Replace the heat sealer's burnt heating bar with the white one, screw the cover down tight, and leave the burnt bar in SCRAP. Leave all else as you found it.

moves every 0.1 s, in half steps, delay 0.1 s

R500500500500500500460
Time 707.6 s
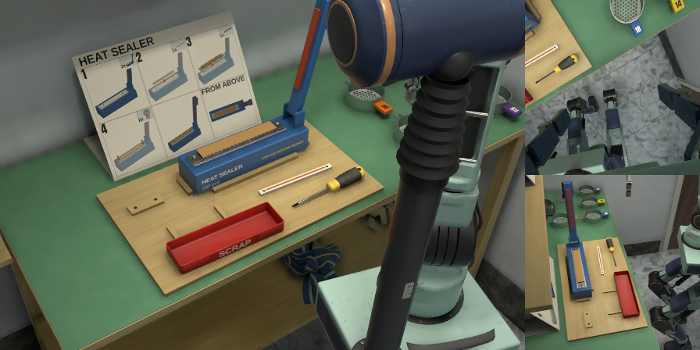C542 R600695526500600501595500530138e578604443

R495508502500492500460
R485518505500478500460
R471536511500456500460
R456554516500434500460
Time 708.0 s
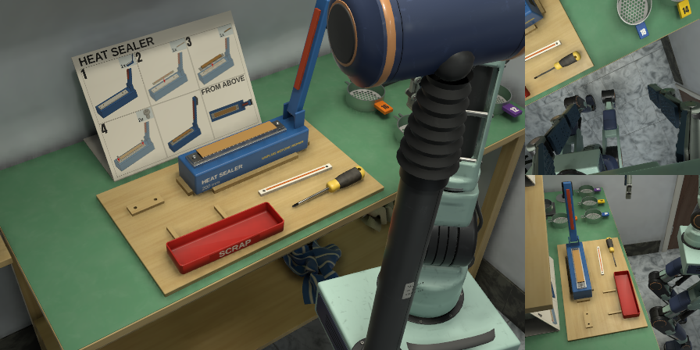C542 R599697526500600501593500537115e578604444

R446566519500422500460
R444570520500418500460
R445570519500418500471
R446568519500418500500
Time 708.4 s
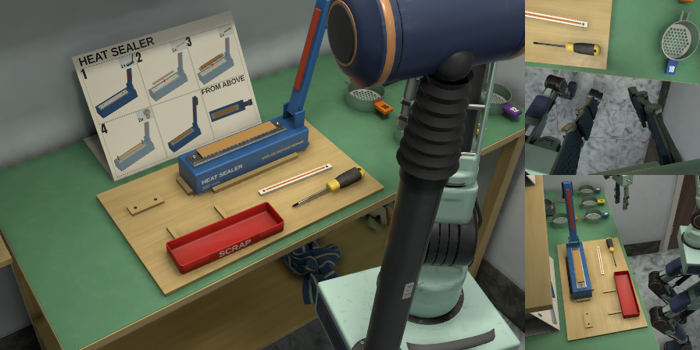C542 R586712531500600500553500585050e577605451

R445568519499416502500
R444570520499416502500
R446568521502418501500
R446568521502418501500
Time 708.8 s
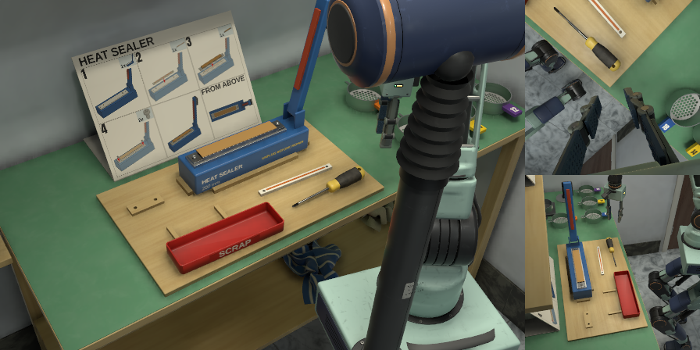C542 R574728536500600499492501600042e576609462

R454556516502432501500
R468540512502452501500
R483520507501474503500
R493508502501490503500
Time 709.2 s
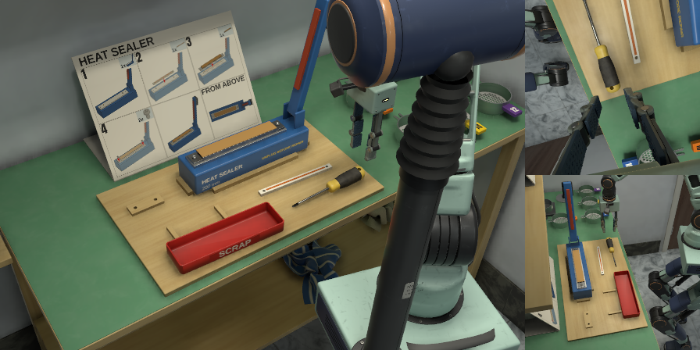C542 R566739539501600499449501586042e576614471

hold
R500498500
hold
R498504499496500505500
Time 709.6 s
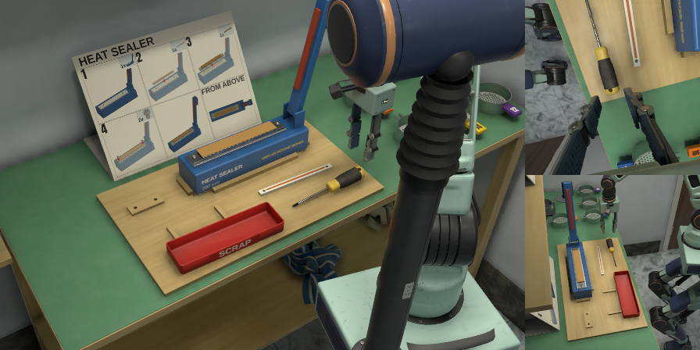C542 R565739539500600500447500585042e576614472

R497512497491500514500
R494530494482500526500
R487550489475500540500
R481558489476500538500
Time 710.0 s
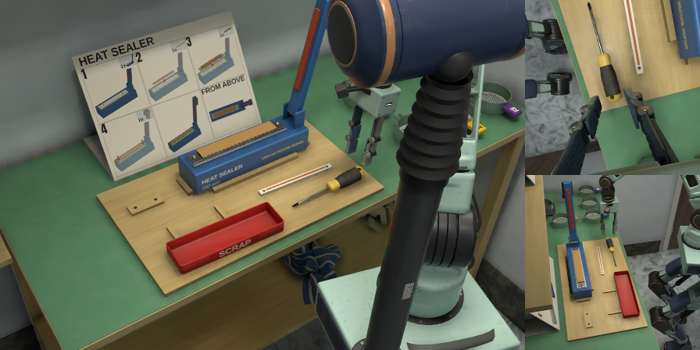C542 R564743538486599490447501585042e580617476

R482556490486500522500
R482546490495500509500
R490534492
R496522494502500501500
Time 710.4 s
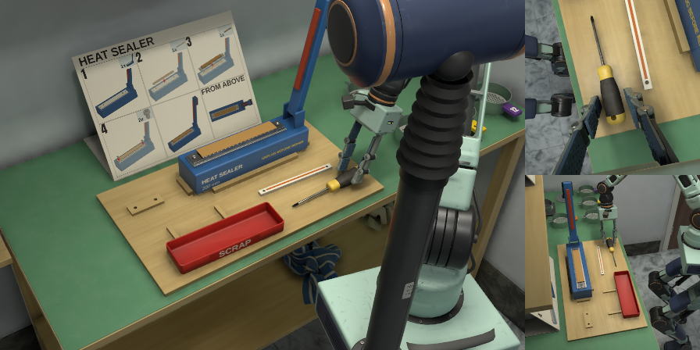C542 R560755536471594481447501585042e589627487

R497512497
R498506499
R498502499500500500460
R498500499500500500460
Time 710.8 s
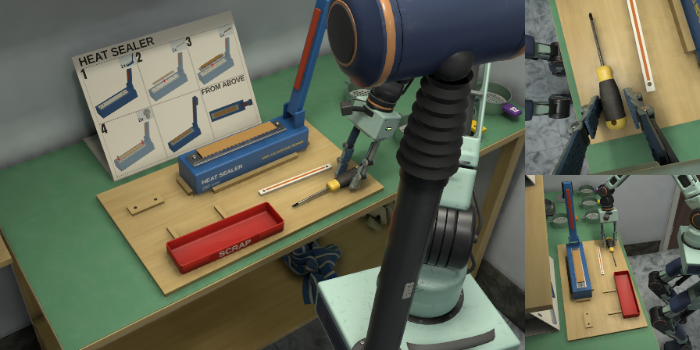C542 R560757535471594482447500585042e590628489

R500500500500500500460
hold
hold
hold
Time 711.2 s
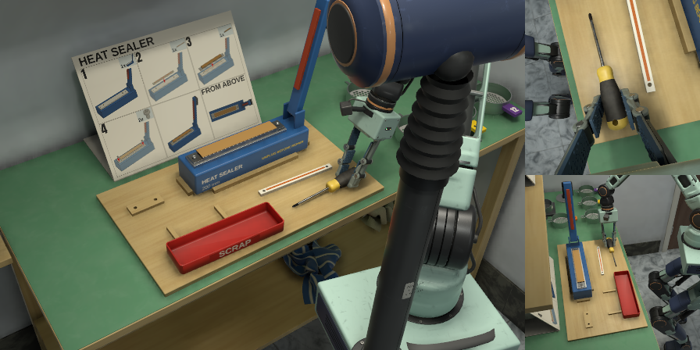C542 R560757535471594482447500585032e589628489

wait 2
R500496500
R500490500
R500480500
R498470499500502500500
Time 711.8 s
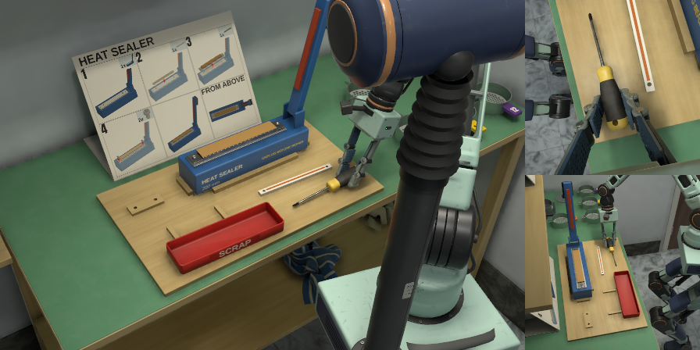C542 R560757535471594482447500585032e589627488

R492452499504514495500
R485440495507530487500
R474442491508550477500
R466452488507566469500
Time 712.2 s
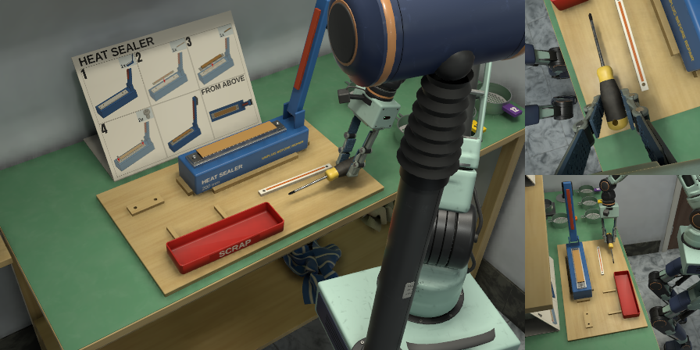C542 R558747535474596488457500590032e585620480

R462456487504574465500
R462456487500574464500
R462456487496576464500
R460456486491578465500
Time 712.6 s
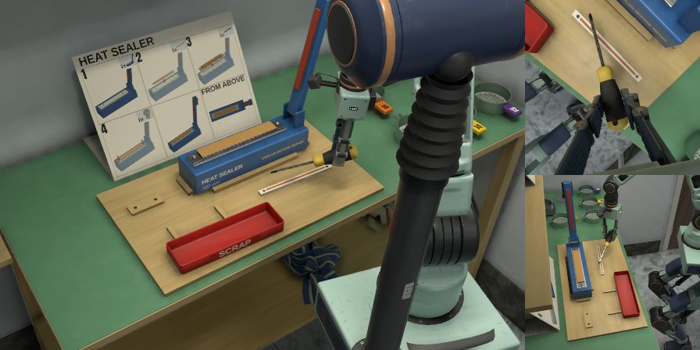C542 R550736532495600500509501600032e569611466

R461456484486576467500
R463458485483574471500
R462462489480570474500
R464468494480562480500
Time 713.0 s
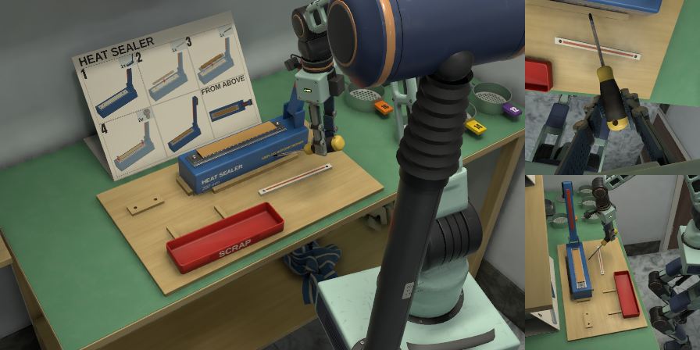C542 R542727529517598487562500578032e557614468

R468484506485542488500
R475496517491522495500
R486502514
hold
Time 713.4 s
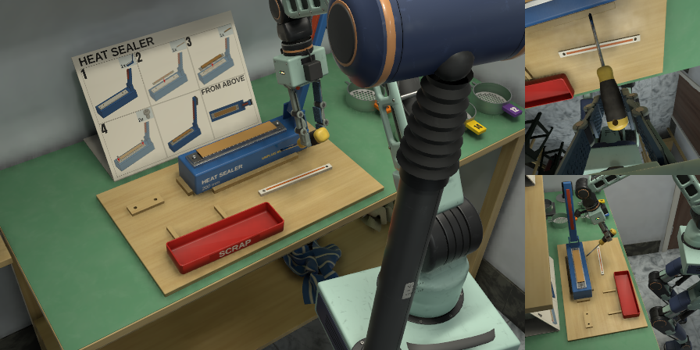C542 R535722530520593470584499554032e550621477

hold
R494488511507500505500
R486474522512502508500
R477464536519500513500
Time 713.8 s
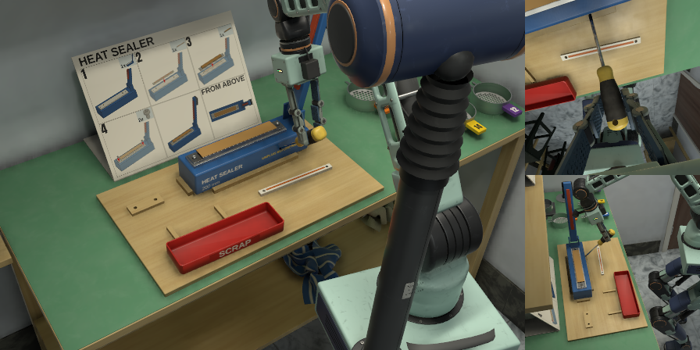C542 R534722531519593470584500554032e550621477

R471460545524500517500
R467462552526500518500
R465468556526500516500
R462478561526500516500
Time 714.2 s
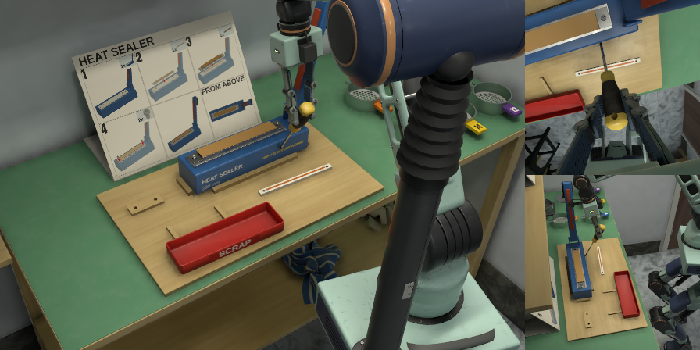C542 R529714538511598482585500553030e553618474

R463482557524500515500
R471490547516500510500
R477496536509500505500
R486500522
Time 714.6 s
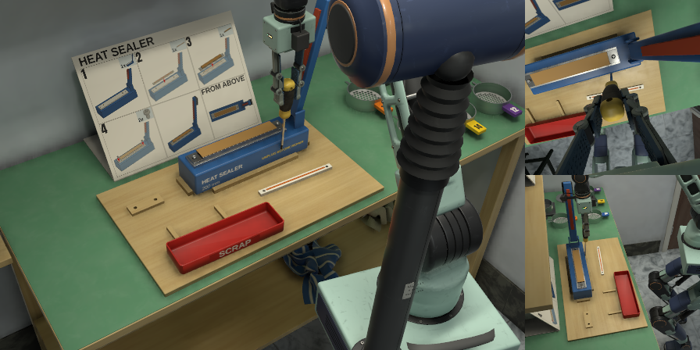C542 R521710551501600498585500553031e553618474

hold
R501492496
R505482493503504503500
R505466493502528501500
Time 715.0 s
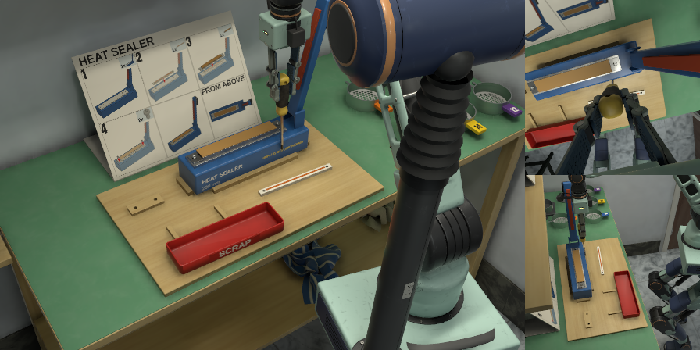C542 R520709554500600500585500553031e552619475

R503456497500558500500
R500444500500582500500
R501442504500596500500
R499460510500602500500
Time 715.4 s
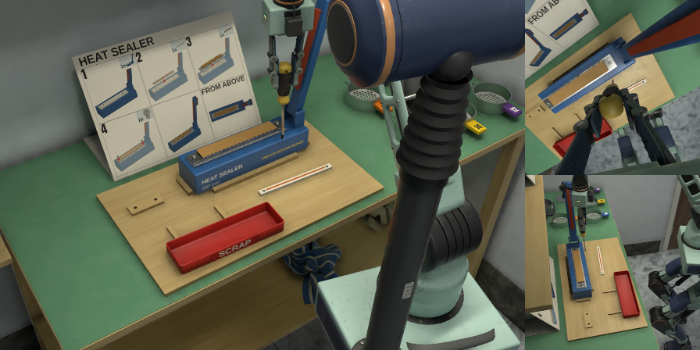C542 R520700553499600501599500517031e552617471

R497486516498604499500
R497500520499604502500
R499500521502602501500
R500500519500604500500
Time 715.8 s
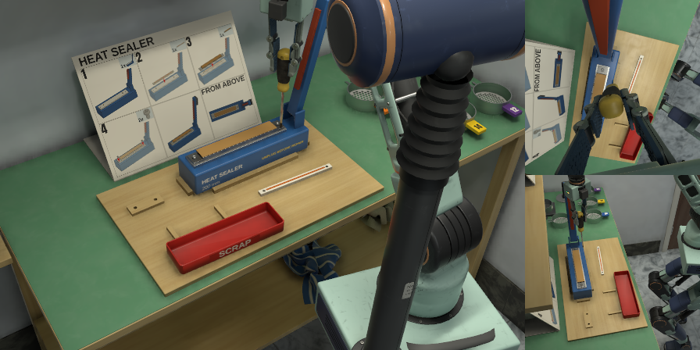C542 R520695556500600500582501443031e548619473

R497500520500604500500
R496502522502604501500
R497500520502604501500
R499502521500604500500
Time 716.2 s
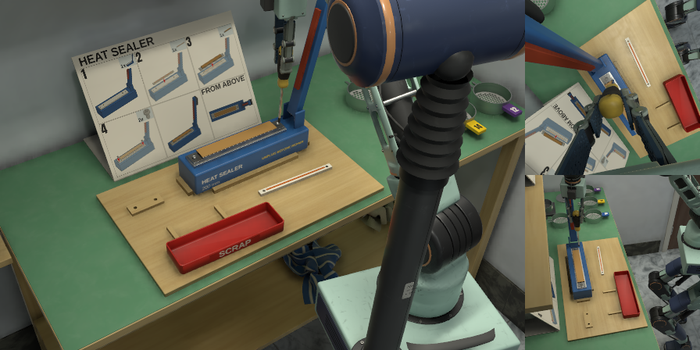C542 R519695560500600500527500404031e544623476

R496504522500600500500
R497504520500582500500
R498504516502562501500
R501506509501534498500
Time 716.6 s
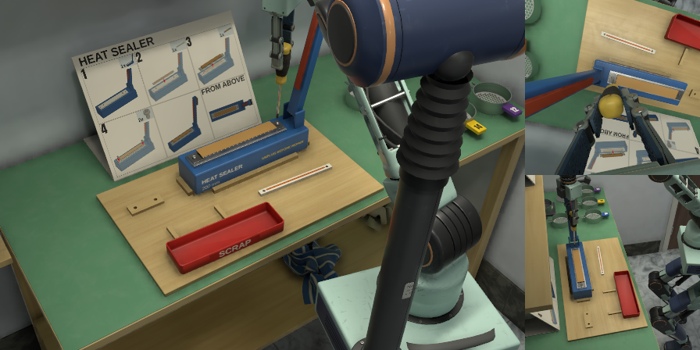C542 R519695565500600500448500414031e540628480

R499504502
R500502500500502500500
hold
hold
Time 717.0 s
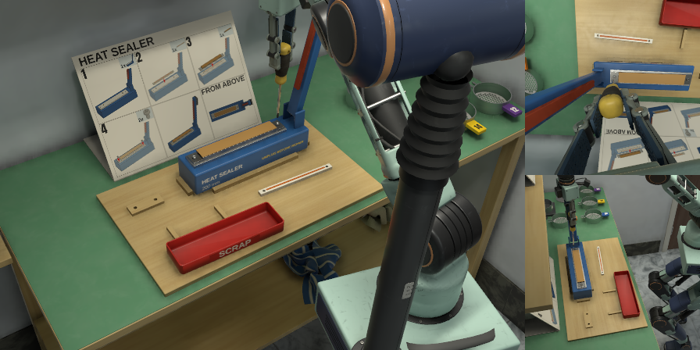C542 R519697566500600500436500423031e539629481

R500506494
R500514489
R499520491
R499520497
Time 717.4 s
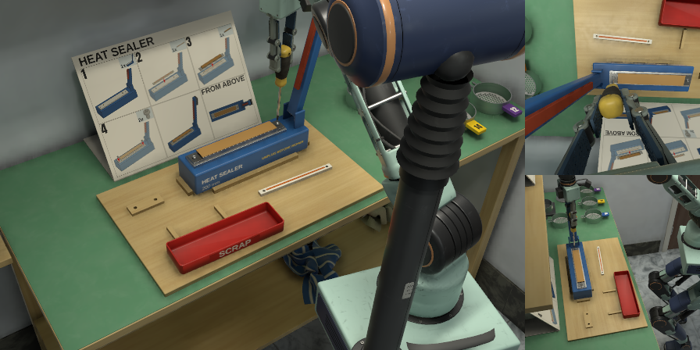C542 R519698565500600500436500424031e539628479

R500512500
hold
hold
R499508502498458499500
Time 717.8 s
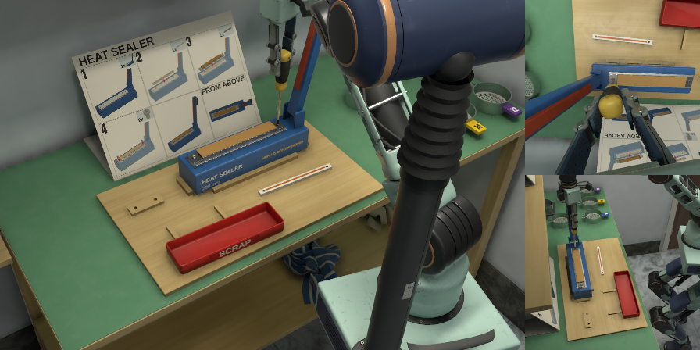C542 R519700564500600500436500424031e538628479

R499508504498414499500
R499508504497394501500
R499508504497386501500
R499508504497380501500
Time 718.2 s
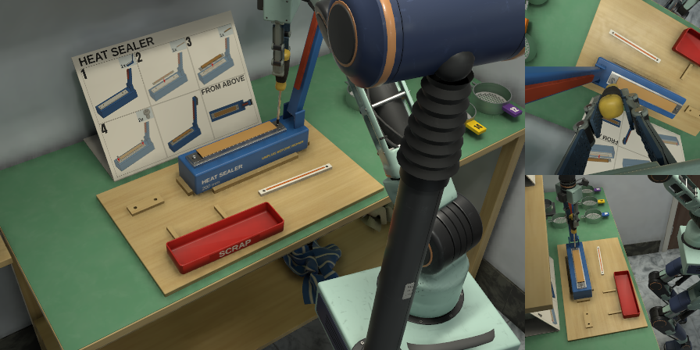C542 R518700565501600500482500402031e540628480

R497508503497378501500e513500507
R497508503497380501500
R496506501497380501500
R496506501497382501500
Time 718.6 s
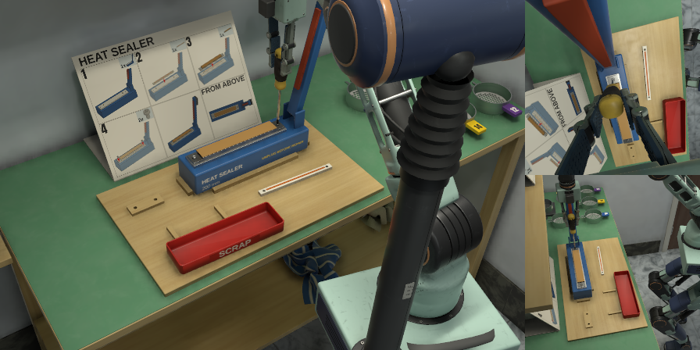C542 R518700566500600500557500418031e544628482

R496506499497382501500
R496506499497380501500
R496506499497380501500
R497506497497380503500
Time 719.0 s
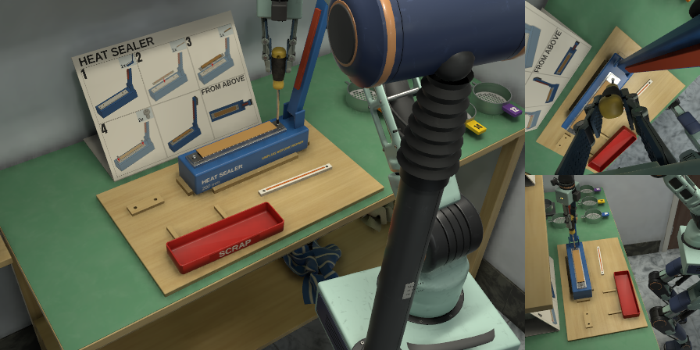C542 R517700566501600501600499503031e547627483

R497506497497380501500
R498506495497382501500
R499506497497382501500
R501506496496380501500
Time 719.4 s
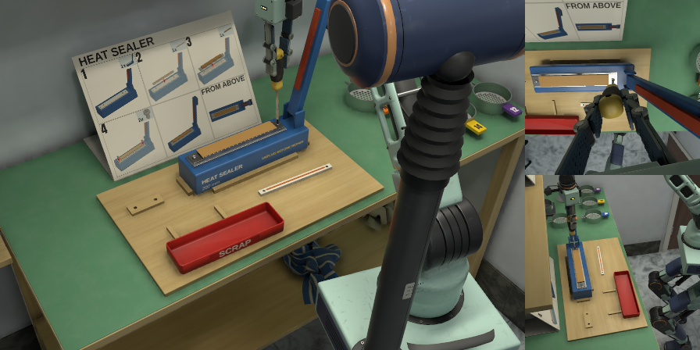C542 R517700565501600501560498580031e551626484

R501506496496380501500
R501506496497380501500
R503506497497382501500
R503506499497390501500
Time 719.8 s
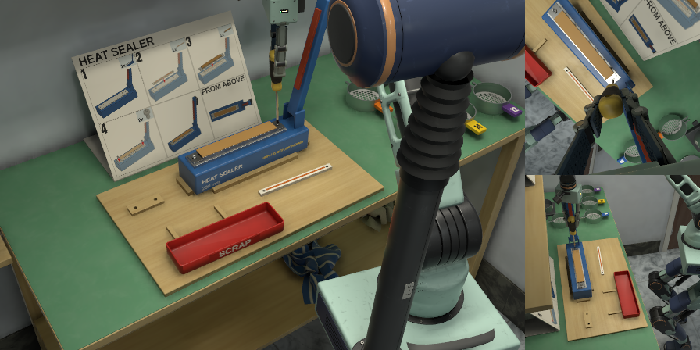C542 R517700564501600501486499599031e556626485

R503504499497402501500
R501494498497440501500
R500484500498486499500
R498484499498538499500
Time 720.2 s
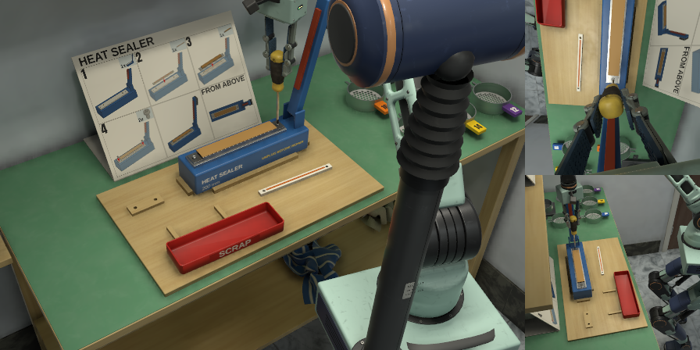C542 R518700564500600501420500560031e559626486

R497494501500580500500
R497500503502604501500
R497498503502614501500
R499498502500616500500
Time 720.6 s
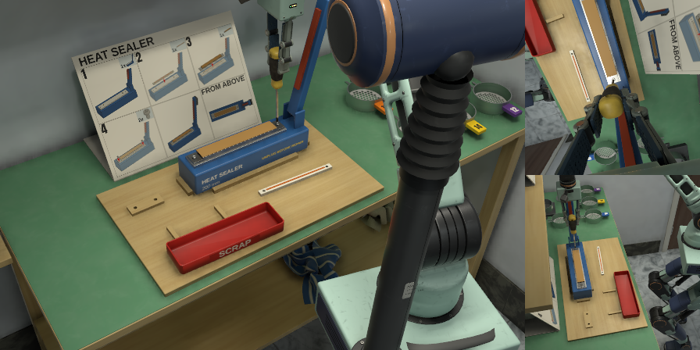C542 R517698564500600500460500591031e557626486

R499498502500618500500
R499500504501616498500
R499500504501618498500
R501500504500618500500
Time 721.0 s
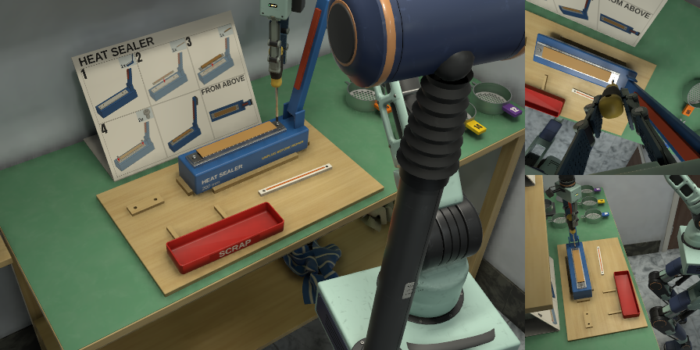C542 R517697565500600500545500589031e553626485

R503498503502618501500
R504500501502618501500
R502500501500618500500
R503498503500618500500
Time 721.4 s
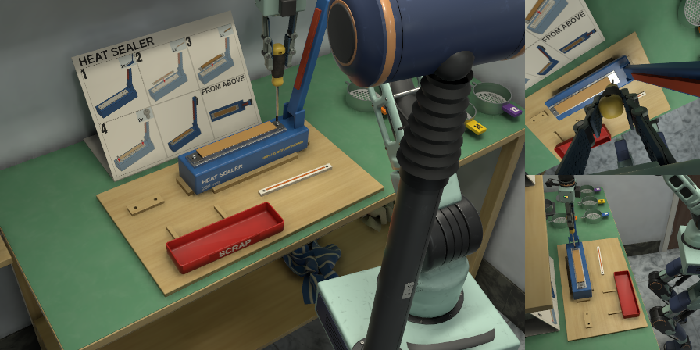C542 R517698565500600500598500520031e549627483

R504500501501616498500
R504500499501618498500
R503500499500618500500
R503500499502620501500
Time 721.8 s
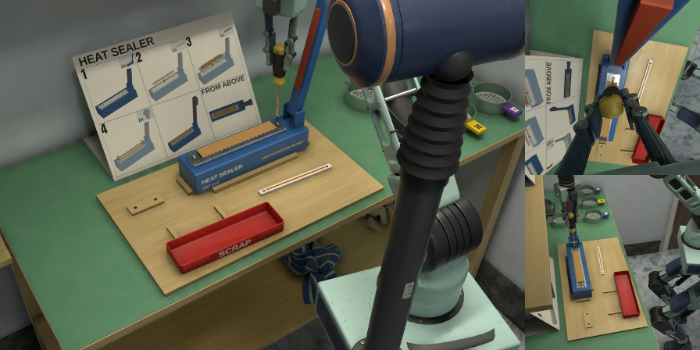C542 R518698566500600500578500437031e545627482

R503500497503618499500
R501498496501618498500
R501500496500618500500
R503500497500612500500
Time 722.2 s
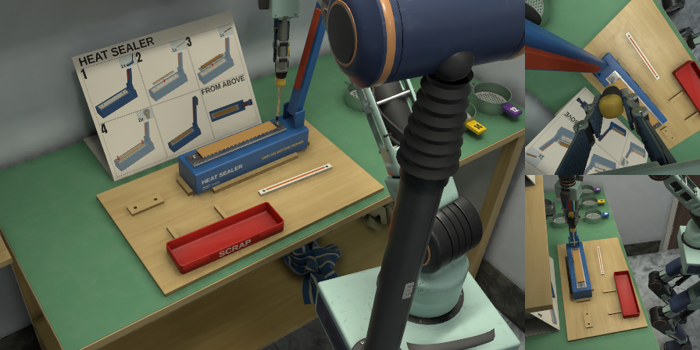C542 R518697565500600500510500401031e542628481

R501500496500594500500
R499510497500558500500
R500520500501520498500
R500516500e491502497
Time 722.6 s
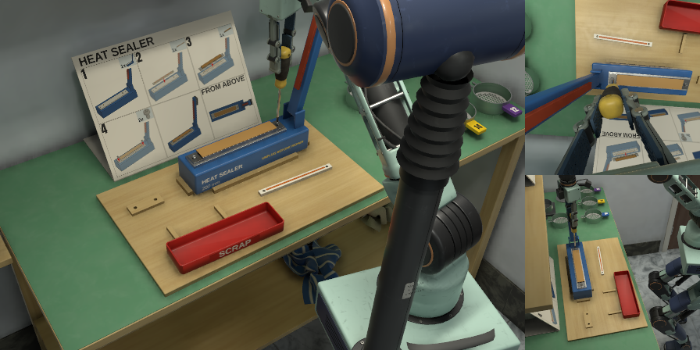C542 R518698565500600500439500421031e539628479

R500506500500500500500e493502495
hold
hold
R499506502500458500500
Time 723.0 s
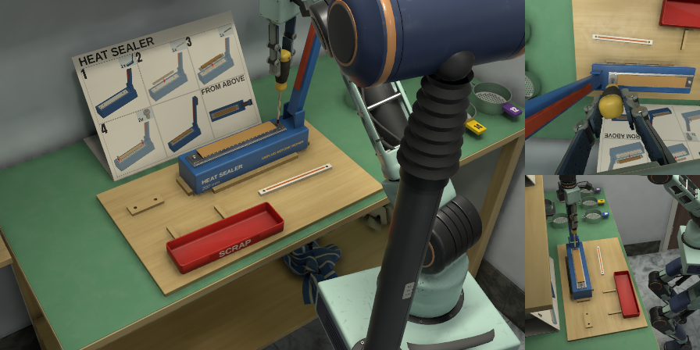C542 R519700565500600500436500424031e538628479

R499506502500414500500
R499506504497392501500
R498506506497384501500
R499506504497380501500
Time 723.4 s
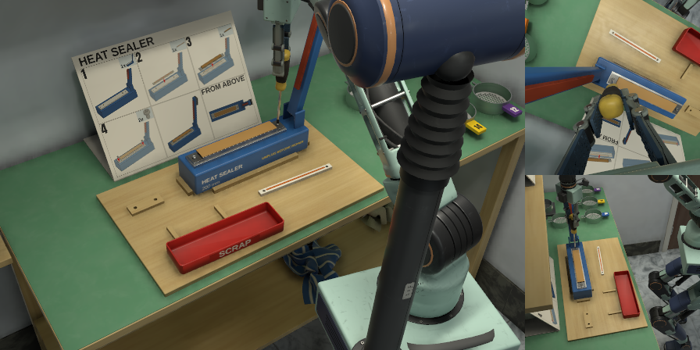C542 R518700565501600500482500402031e540628480

R497506503499378502500
R497506503497378501500
R495506502497380501500
R496506501497380501500
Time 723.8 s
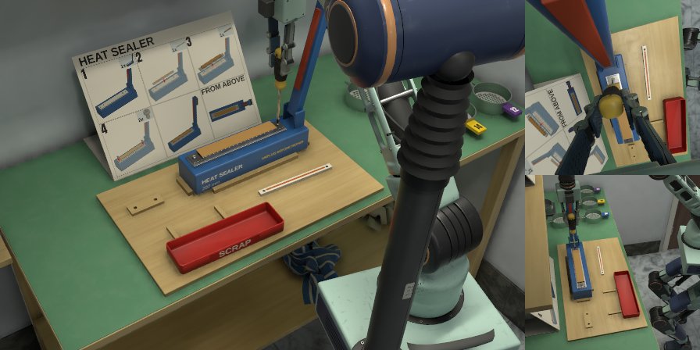C542 R518700565501600500556500417031e544628482

R496506499499380502500
R496506499497380503500
R496506499497380501500
R497506497497378501500
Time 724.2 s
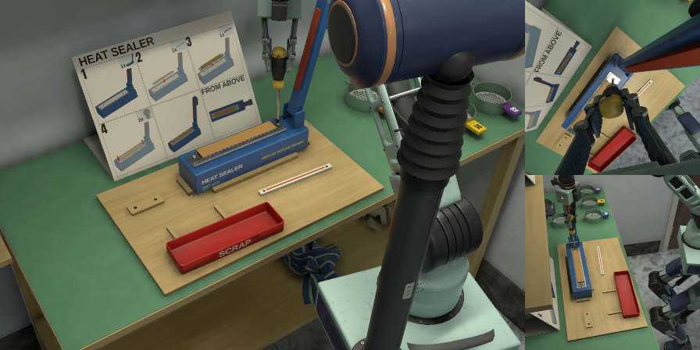C542 R517700566501600501600499503031e548627483

R497506497497378501500
R499506497496378501500
R499506497496380501500
R499506496497380501500
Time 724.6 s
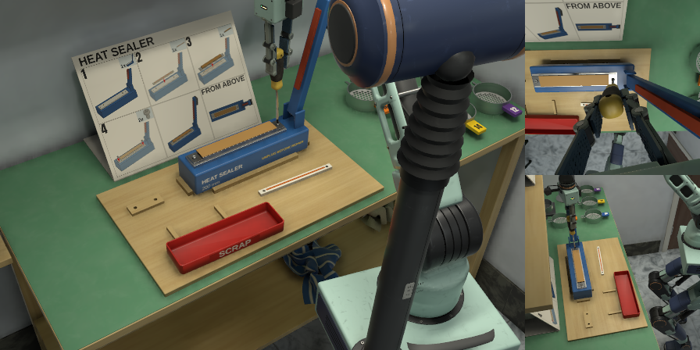C542 R517700565501600501560499580031e552627485

R502506494497380501500
R503506497497380501500
R503506497496380501500
R503506499496388501500
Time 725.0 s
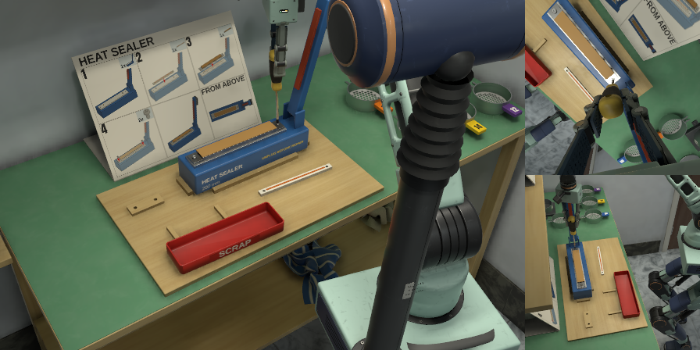C542 R517700564500600501475499597031e556626485

R503504499497402501500
R503496499497440501500
R500486500497484501500
R498484499500536500500
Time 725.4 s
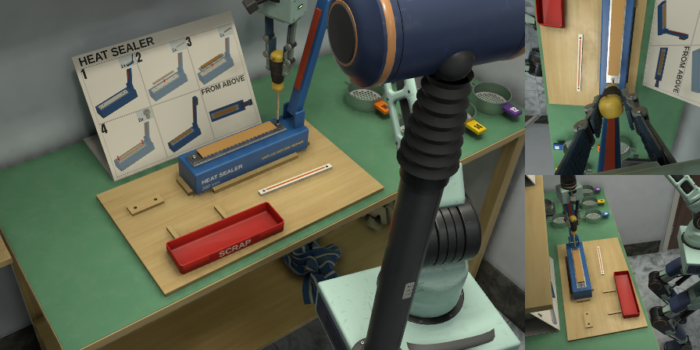C542 R518700564500600501420500560031e560626487

R498492499501580498500
R497498501501604498500
R497500503500614500500
R499500504502618501500
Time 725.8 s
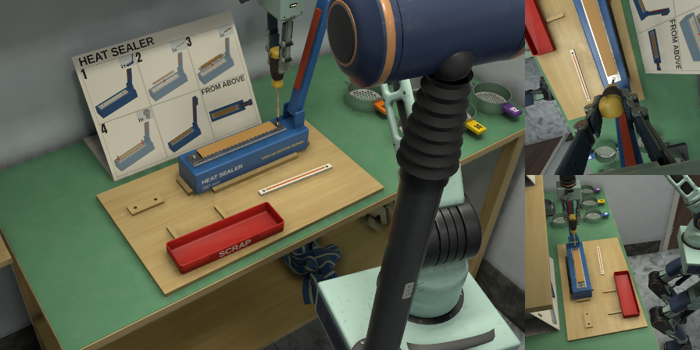C542 R517698564500600500459500591031e557626486

R499498504502618501500
R499498504500618500500
R501500504501618498500
R501500503501618498500
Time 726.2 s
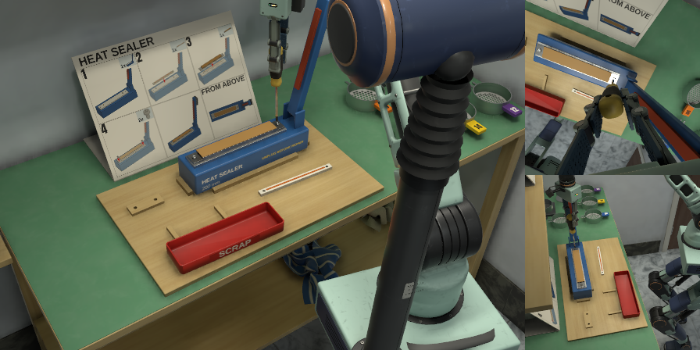C542 R517697565500600500545500589031e553626485

R501498503502618501500
R503500503502618501500
R503500503500618500500
R502500501500618500500
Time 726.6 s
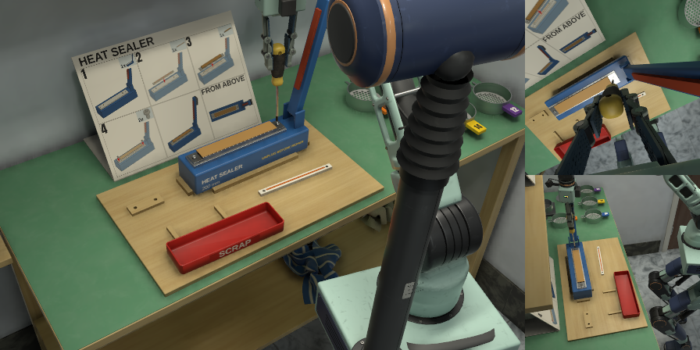C542 R517697565500600500595500531031e550627484

R504500499500616500500
R504500499500618500500
R503498499501620498500
R503500499501620498500
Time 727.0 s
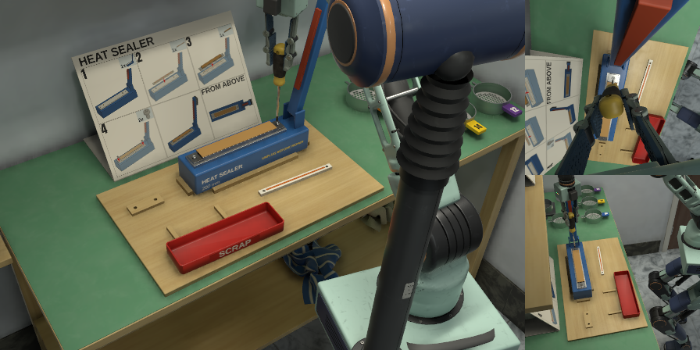C542 R518698566500600500584500446031e546627483

R503500497503618499500
R503500497502616501500
R501498496500616500500
R501500498500612500500e475508491
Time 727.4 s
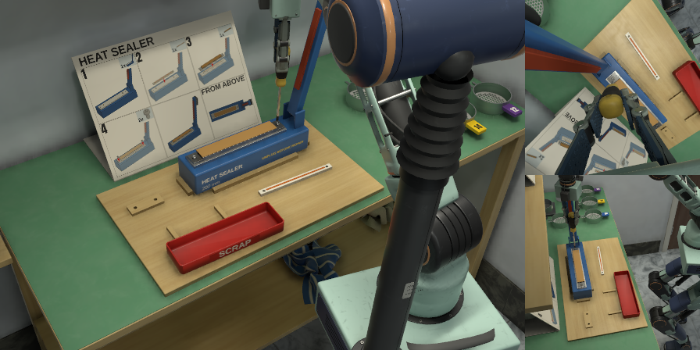C542 R518698565500600500510500401031e543627481

R501502498501596498500
R499510497501558498500
R501518498
R502516501
